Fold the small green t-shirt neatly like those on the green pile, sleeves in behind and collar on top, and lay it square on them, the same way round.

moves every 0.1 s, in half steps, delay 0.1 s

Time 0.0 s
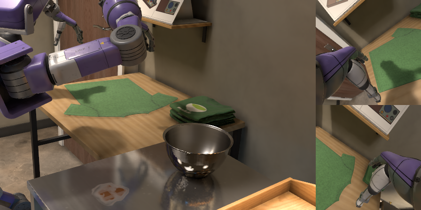C522 R486589618500600500582500558096t515488623i521606624m504606625r487607622e485566535 L410601686500600500418500442096t515512623i521394624m504394625r488393622e330598672

hold
R511506493500506500500
R529514483498514502500
R547524473499520504500
R559530469499526504500
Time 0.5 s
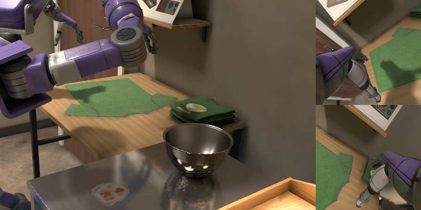C522 R490591616499600500585501552096t515488623i521606624m504606625r487607622e486567534 L410601686500600500418500442096t515512623i521394624m504394625r488393622e330598672

R566532465497530505500
R569532462497532505500
R571536462499532504500e507516476
R566534463499530504500e505512476
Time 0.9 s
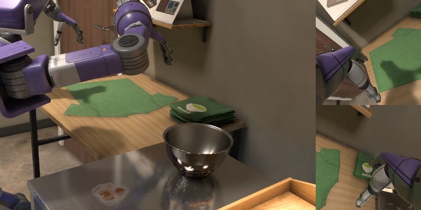C522 R504598608495600499595505532096t515488623i521606624m504606625r487607622e488571529 L410601686500600500418500442096t515512623i521394624m504394625r488393622e330598672

R560530466499528504500
R549526473497522503500
R533516482498514502500
R515506493500506500500
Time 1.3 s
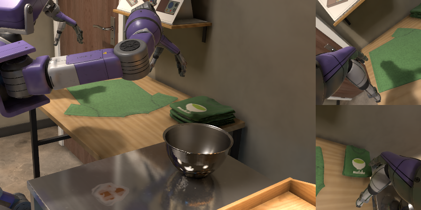C522 R516604601491600499599509514096t515488623i521606624m504606625r487607622e488574526 L410601686500600500418500442096t515512623i521394624m504394625r488393622e330598672

hold
R498500500
Lm500501500r500501500
R488504503t500506501i500494501m500494500r500494500 L500506502t500494501i500506501m500506500r500506500
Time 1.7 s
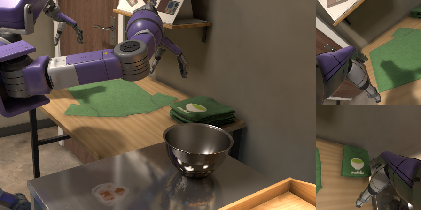C522 R517604601491600499599509513096t515488623i521606624m504606625r487607622e489574525 L410601686500600500418500442096t515512623i521394624m504394625r488393622e330598672

R473512506500498500500t500511501i500489501m500488500r500488500 L499512504t500489501i500511501m500512500r500512500
R459518509500496500500t500511501i500488501m500488500r500488500 L499518504500502500500t500489501i500512501m500512500r500512500
R451522509500494498500t500512500i500488500m500488500r500488500 L499524504t500487500i500512500m500512500r500512500
R445524510500494498500t500512500i500489500m500488500r500488500 L497526507500502500500t500488500i500512500m500512500r500512500
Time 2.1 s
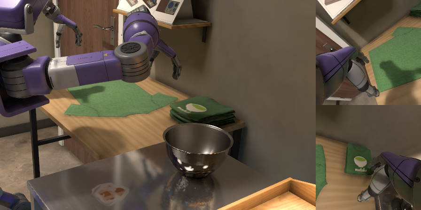C522 R510607602492600499599508515081t515499624i521594626m504595625r488595622e489576525 L410604687500600500418500443080t515501624i521406626m504406625r488405622e328598671

R439526512500492500500t500512500i500489500m500488500r500488500 L498528509500502500500t500488500i500511500m500512500r500512500
R432530515500492500500t500513500i500489500m500488500r500488500e502506510 L498532511500504500500t500487500i500511500m500512500r500512500
R432530515502492500500t500511500i500488500m500488500r500488500e499504513 L498534511t500489500i500512500m500512500r500512500e484494491
R427532514502492498500t500510500i500490500m500489500r500493500 L498536511500502500500t500490500i500510500m500510500r500506500e473478488
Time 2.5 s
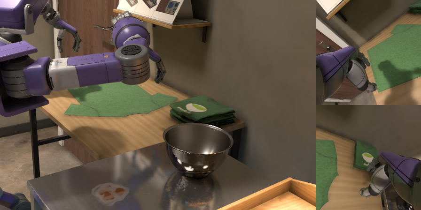C522 R497613605494600499598507520052t515514624i521580626m504580625r488580622e489578527 L409610689500600500417500445051t515486624i521420626m504420625r488420622e323596669

R423534515500492498500t500502500i500495500m500495500r500495500 L498536511t500498500i500505500m500505500r500505500e479494490
R420536516500490500500t500502500i500497500m500497500r500497500e494492530 L498536511500504500500t500498500i500503500m500503500r500503500e490526494
R420536518500490500500t500499500e495486534 L498540511t500501500m500501500r500503500
R418534516500490498500t501509499i500494499m500497499e489480541 L496538511500504500500t500491498i500507498m500503499
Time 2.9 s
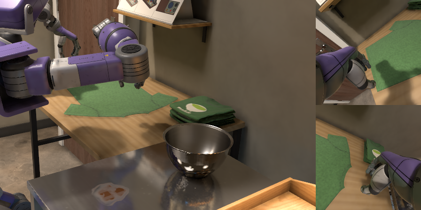C522 R480620608495600499596505527038t515519624i521572626m504572625r488573622e489578532 L409618691500600500416500446038t515481624i521428626m504428625r488427622e320596667

R416538517500492498500t500502500i500499500m500499500e488486548 L496540511t500498500i500500499m500501500
R418536516502492500500t500507499i500496499m500498499e485494552 L497540513502502500500t500493499i500503499m500502499
R418536516502490500500t499499500i500503500m500501500e482492555 L499540513502504500500t500502501i500496501m500499500
R420534516500490500500e476484559 L498538511500504500500i500498501
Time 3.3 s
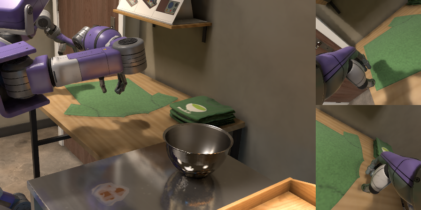C522 R462628612497600499594503533030t515524624i521568625m504570625r488572622e486575542 L408627694500600500414500448030t515475624i521431624m504430625r488428622e320605666

R421536515500490498500 L496538511
R423536515500492498500 L496538511500502500500
R425532515500492500500 L498536511500504500500
R427530514502492500500 L498534509
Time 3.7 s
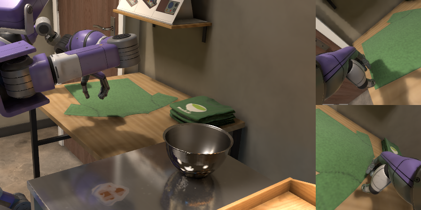C522 R446636615498600499592502539033t515523624i521571625m504571625r488572622e481575555 L408635696500600500413500450034t515478624i521429625m504429625r488428622e319611664

R434530515502492498500 L498530509500502500500
R438528514500492498500e465502553 L500530508500502500500
R443524511500494500500e461496548 L500528508500502500500
R449522509500494500500e468510540 L497524507
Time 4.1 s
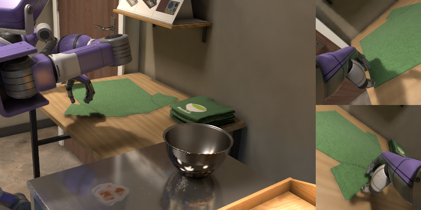C522 R432642618500600499590501544033t515523624i521571625m504571625r488572622e473578567 L407642698500600500412499452034t515478624i521429625m504429625r488428622e319615663

R457520510e473534535 L497520505502502500500
R471514507500498500500e484536522 L499516504
R486506503502498500500e492520510
hold
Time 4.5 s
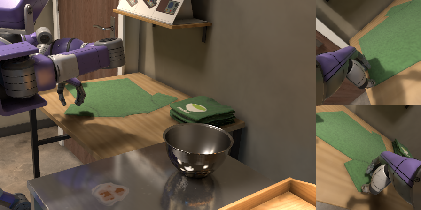C522 R424645619500600500589500546034t515523624i521571625m504571625r488572622e468583575 L407645699500600500412500453034t515478624i521429625m504429625r488428622e319617661

hold
hold
R502504500e503510497 L500504500
R502510500e505522497 L502510500
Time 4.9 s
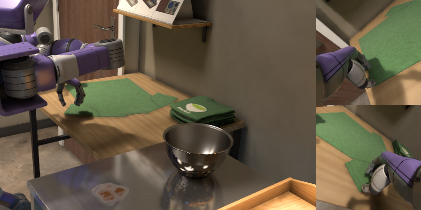C522 R424645619500600500588500547034t515523624i521571625m504571625r488572622e467584575 L407645699500600500412500453034t515478624i521429625m504429625r488428622e319617662

R502514500e505528497 L502514500
R500516500e502528500 L502516500
R500516502e500528500 L500518500
R500518500e502532498 L502520500
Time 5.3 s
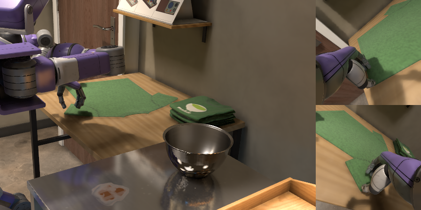C522 R424648619500600500588500547034t515523624i521571625m504571625r488572622e468589574 L407648699500600500412500453034t515478624i521429625m504429625r488428622e319618661

R500518500e502528498 L502518502
R502518500e500524498 L502518500
R502516502e501526496 L500514500
R500512502e501526496 L502510500
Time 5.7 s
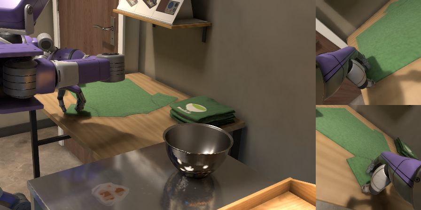C522 R424652620500600500588500547034t515523624i521571625m504571625r488572622e468595574 L408652699500600500412500453034t515478624i521429625m504429625r488428622e319620660

R500508500 L502506500
hold
L500502500m500500501
Rt500499501m500500501 Li500499500
hold
Rt500502500i500498500m500498500r500496500 Lt500496500i500503500m500503500r500503500
R502502502t500505500i500496500m500495500r500495500 L502502502t500495500i500504500m500505500r500505500
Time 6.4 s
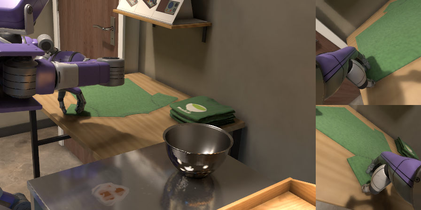C522 R424653620500600500588500547033t515523625i521571625m504571625r488572622e468598574 L408653699500600501412500453034t515478624i521429625m504429625r488428622e319621660

R504502501t500506500m500495500r500495500 L505502503t500495500i500504500m500505500r500505500
R505502503i500496500m500495500r500495500 L505502503t500495500i500505500m500505500r500505500
R505502503t500505500i500496500m500495500r500495500 L503502503t500495500i500504500m500505500r500505500
R505502503t500505500i500496500m500495500r500495500 L503502503i500504500m500505500r500505500
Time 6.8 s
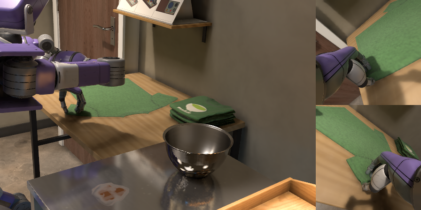C522 R425653620500600500588500547024t515528625i521568625m504566625r488567622e469598573 L409653699500600501412500453024t515472625i521434625m504434625r488433622e320621660

R505504503t500505500i500496500m500495500r500495500 L505502503t500496500i500505500m500505500r500505500
R505504503t500505500i500496500m500495500r500495500 L505502503t500495500m500505500r500505500
R506504501t501506500i500496500m500495500r500495500 L505502503i500504500m500505500r500505500
R506504501t501506500i500496501m500495500r500495500 L505502503t500495500i500505500m500505500r500505500
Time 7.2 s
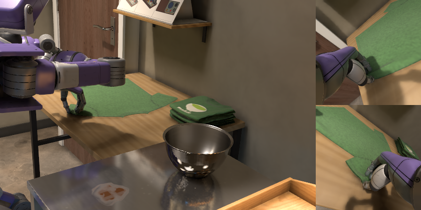C522 R426653621500600500588500547015t514532625i521563625m504561625r488560622e469598573 L410653700500600500412500453013t515467625i521439625m504440625r488440622e321621661

R505504503t500506500i500496501m500495500r500495500 L505504503t499495500i500505500m500505500r500505500
R505504503t500506500i500495500m500495500r500494500 L505504503t499495500i500505500m500505500r500505500
R505504503t500507500i500493500m500494500r500494500 L505504503t500494500i500505500m500505500r500505500
Rt500508499i500493499m500494499r500494500 Lt500493500i500505500m500505500r500505500
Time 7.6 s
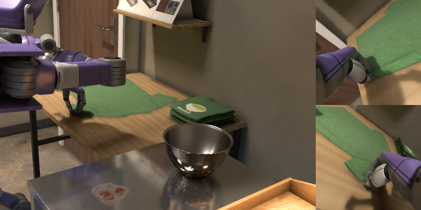C522 R427653621500600500588500547003t515538625i521557626m504555626r488554622e470598572 L411653700500600501412500453003t515463625i521444625m504446625r488446622e322621662

Ri500493499m500494499r500495500 Lt500492499i500506499m500506499r500505500
Rt501503498i500492498m500494499 L500504500t500496498i500507498m500506499r500505500
Rt502522491i499487495m501494496 Lt500492498i500504499m500503499
Rt505538482i498479490m501489494 Lt502474490i499513495m501507496
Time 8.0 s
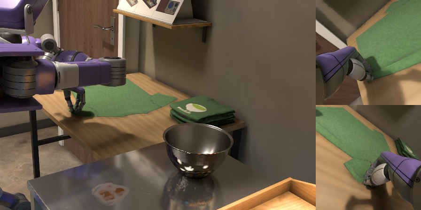C522 R427653621500600500588500547000t514538626i521553626m504551626r487548622e470597572 L411653700500600501412500453000t515463626i521447626m504449626r488452622e322621662

Rt507549472i497474486m501487492 Lt505458480i498521490m501511493
Ri497473485 Lt507451471i497527486m501514492
hold
Li497527485m502514492
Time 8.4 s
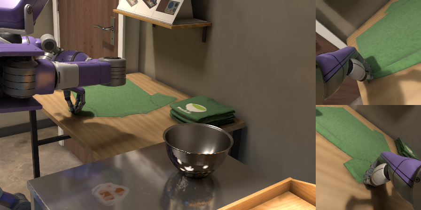C522 R427653621500600500588500547000t515540625i522553626m505552626r488547622e470597572 L411653700500600501412500453000t514461626i521447626m503449626r488454622e322621662

Li497527485
hold
hold
R500494500498500502500e502488500 L500500502498500500500
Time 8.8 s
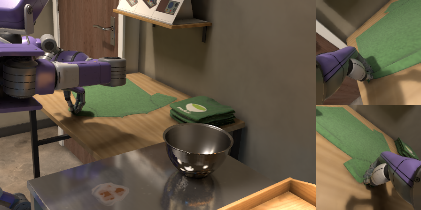C522 R427653621500600500588500547000t515541625i522553626m506552626r488547622e470597572 L411653700500600501412500453000t515461626i522447626m503449626r488454622e322621662

R502484502e504472499 L500498502497500503500
R505472503498500502500e504456499 L502492502497500505500
R507466505497500505500e505446497 L502488502497500507500
R511460506497500505500e507440492 L505486503497500507500
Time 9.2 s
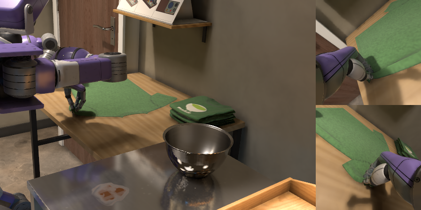C522 R428650621499600499588501547000t515541625i522553626m506552626r488547622e470592572 L411652701498600499412498453000t515461626i522447626m503449626r488454622e323620663

R518458508497500505500e509440486 L507486503495500507500
R523456511497500505500e508438482 L507486505495500507500
R526456515497500507500e510454479 L509486504495500507500t507453472
R531460518497500507500 L510488506496500509500
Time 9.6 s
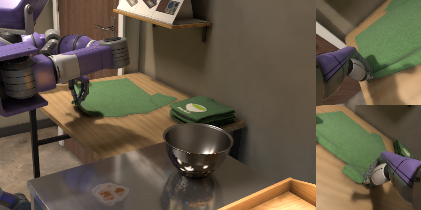C522 R431641623495600497588506547000t515541625i522553626m506552626r488547622e472579569 L412649701493600496412491453000t515461626i522447626m503449626r488454622e328618665

R537464518497500507500 L511488506496500509500
R542468521497500505500 L511488506496500509500
R542472523497500505500 L513490505495500507500
R546474525497500505500 L514492509495500507500
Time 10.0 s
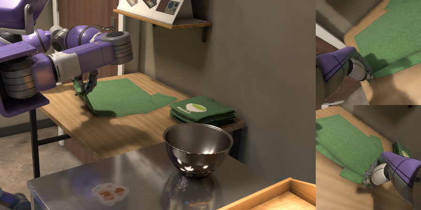C522 R438633627491599495588511547000t515541625i522553626m506552626r488547622e474575565 L414647702486599493413484453000t515460626i522447626m503449626r488454622e334618668

R548480524497500505500 L514494509496500509500
R548486524497500505500e507492486 L514494507498500509500
R544490523499500504500 L513496505497500507500
R535494519499500504500 L510496506497500505500
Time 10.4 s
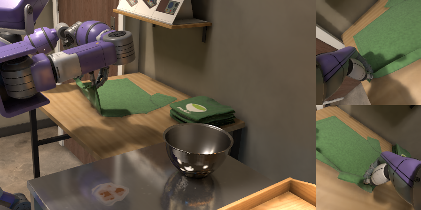C522 R448629632487599492587515546000t515541625i522553626m506552626r488547622e476574562 L417645704480597490414478454000t515460625i522447626m503449626r488454622e342619670

R528498514 L507498505497500505500
R516500509 L505498503
hold
hold
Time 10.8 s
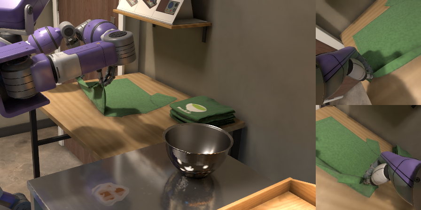C522 R454628635485598492587517546000t515541625i522553626m506552626r488547622e477575561 L418645704477597488415474454000t514460625i522447626m503449626r488454622e346618671

hold
hold
hold
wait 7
R514500507498500502500 L504502501498500502500
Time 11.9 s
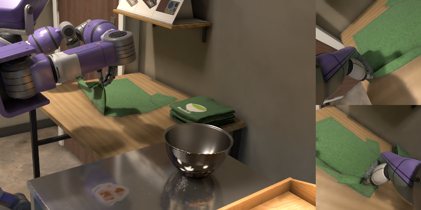C522 R454628635485599492587517546000t515541625i522553626m506552626r488547622e477575561 L418645704477597488415474454000t514460625i522447626m503449626r488454622e346618671

R530500516 L509502504497500505500
R544506523497500505500 L514502507497500507500
R549510526497500507500 L514502509495500507500
R549514526497500507500 L514502507495500507500
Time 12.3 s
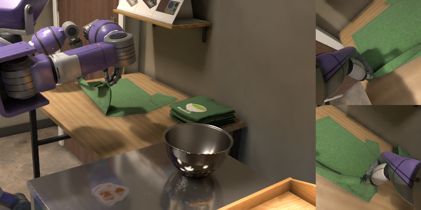C522 R461629639482598490586521546000t515541625i522553626m506552626r488547622e477576562 L420645705474595486416470455000t514460625i522447626m503449626r488454622e350618671

R547518526499500504500 L514504507496500509500
R544522523499500504500 L514506507496500509500
R544526521497500505500e493512514 L514508507496500509500
R539532520497500505500 L511510506498500509500
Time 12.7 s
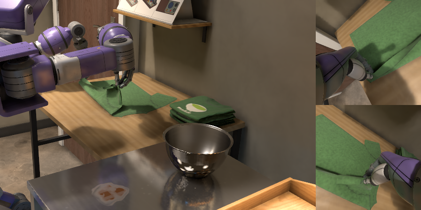C522 R471633644478597488585525545000t515541625i522553626m506552626r488547622e476580564 L423646707468593482418463456000t514459625i522447626m503449626r488454622e357617672

R535534519499500504500 L510510506497500507500
R528538516499500504500 L509510504495500507500
R525540513497500505500 L507510505496502509500
R521540512497500505500 L507510503498502509500
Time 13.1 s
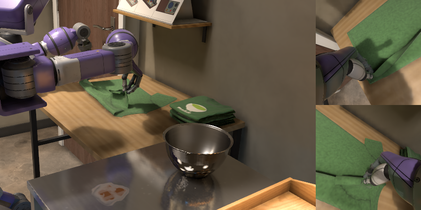C522 R478640648474596486584530545000t515541625i522553626m506552626r488547622e474584567 L425648708462590479420457458000t514459625i522447626m503449626r488454622e363617672

R516536509 L505512503497500507500
R510532506498500502500 L504510501497500505500
R505528503498500502500 L502508502497500505500
R502524502498502502500 L500508502497500505500
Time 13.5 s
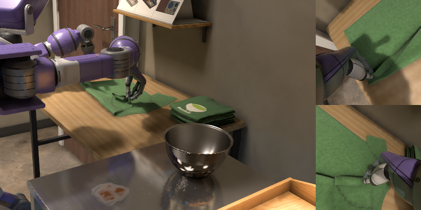C522 R480648649471594484583533544000t515541625i522553626m506552626r488547622e472589570 L426650708458588478422452459000t514459625i522447626m503449626r488454622e367616671

R502520502500500502500 L500506500
R502512502500500502500 L500504500500500502500
hold
hold
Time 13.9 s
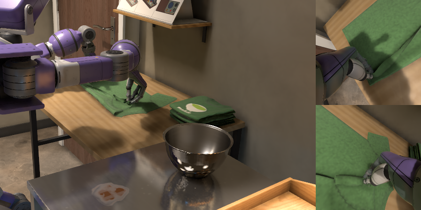C522 R481651650470594484583534544000t515541625i522553626m506552626r488547622e472592571 L426651708456587477423450459000t514459625i522447626m503449626r488454622e369616671

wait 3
R502500502 L502500502
R507500503 L507500503
R507500503 L509500504
R507500503 L507500505
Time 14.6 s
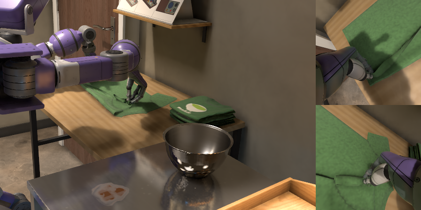C522 R481651650470594484583534544000t515541625i522553626m506552626r488547622e471592571 L426651709456587477423450459000t514459625i522447626m503449626r488454622e370615671

hold
hold
hold
hold
R502500502501500496500t505540477i497477488m499489493r500503500 L502500502503500493500t506461478i497522489m502510494r500497500
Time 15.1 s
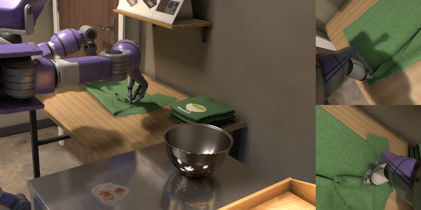C522 R482651650470594484583534544000t515541625i522553626m506552626r488547622e471592571 L427651709456587477423450459000t514459625i522447626m503449626r488454622e371615671

R505500503503500493500t502516491i499496496m499502497r500508500 L502498502506500489500t503484491i498505496m501497497r499488501
R505498503504500491500t500490498i499513499m499516499r499518500 L502498502507500486500t501511499i499485500m501486500r499480500
R504498501504500491500t500481500i499519500m501516500r500519500 L502498502507500486500t501519500i499484499m501482500r500479500
R505498503505500493500t500476501i499518500m500519501r500513500 L504498501507500486500t501523500i500482499m501482500
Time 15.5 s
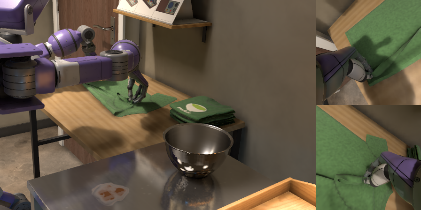C522 R483651651474595486584530545000t515542623i522557625m504556624r487555622e471592571 L428651710462590480420457458000t514458623i521444625m503444624r487443622e367616671

R505498503505500493500t500485501i500510500m500509501r501509500e503490497 L505496503507500486500t500515501i500490500m500490500r501492500
R505498503506500490500t500495500i500501499m500504500r500505500 L503498503507500486500t500505500i500497500m500497500
R504496501506500490500t500501500i500498500 L502498502507500486500t500499500
R504498501505500493500m500499500 L502498502507500486500t500498500
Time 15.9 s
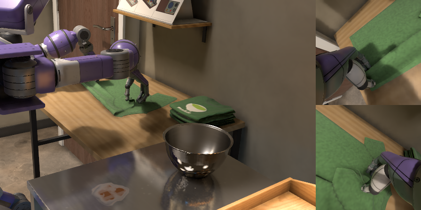C522 R484650652480597489586523546037t515521624i521573625m504572625r488570622e472590570 L429650710471595485416468456038t515480624i521427625m504427625r488428622e362619671

R505498503505500493500 L504498501507500486500m500501500
R505500503504500491500 L504500501505500487500
R504500501503500493500 L502498502505500487500
R502498502501500496500
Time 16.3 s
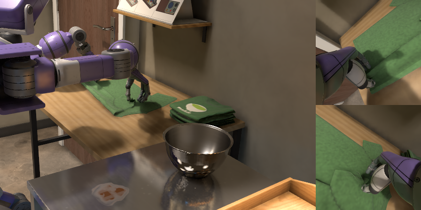C522 R486650652486599493587516546034t515522624i521571625m504571625r487572622e473590568 L430650711481598490414479454034t515478624i521428625m504429625r488428622e357621670

hold
hold
hold
R509500504502500498500 L509498504502500498500
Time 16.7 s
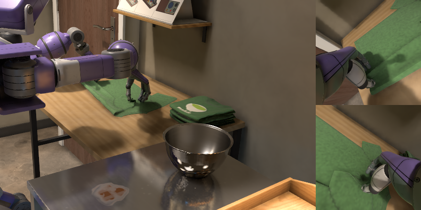C522 R486650652488599493587514546034t515522624i521571625m504571625r487572622e473590568 L430650711484598492413482454034t515478624i521428625m504429625r488428622e356621670

R516498509503500497500 L516498509503500495500
R523498511503500497500 L523496513503500495500
R528496514503500495500 L528494514503500495500
R528492514503500493500 L530490514503500495500
